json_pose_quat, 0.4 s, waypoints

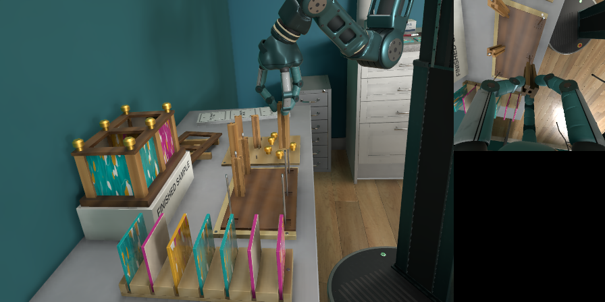R 460 23 255, 0 0 -100, -69 72 0, 22, tips 0 -17 152, 17 10 152, -18 11 152. Base. Camera 853 766 525, -29 -87 -40, -93 36 -11
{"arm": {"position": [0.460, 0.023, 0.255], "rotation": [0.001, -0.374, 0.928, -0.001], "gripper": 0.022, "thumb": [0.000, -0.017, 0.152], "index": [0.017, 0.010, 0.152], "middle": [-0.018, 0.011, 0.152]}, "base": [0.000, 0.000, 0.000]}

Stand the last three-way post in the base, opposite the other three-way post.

{"arm": {"position": [0.459, 0.019, 0.249], "rotation": [-0.003, -0.418, 0.908, 0.014], "gripper": 0.007, "thumb": [0.000, -0.014, 0.150], "index": [0.004, 0.008, 0.147], "middle": [-0.004, 0.007, 0.146]}}
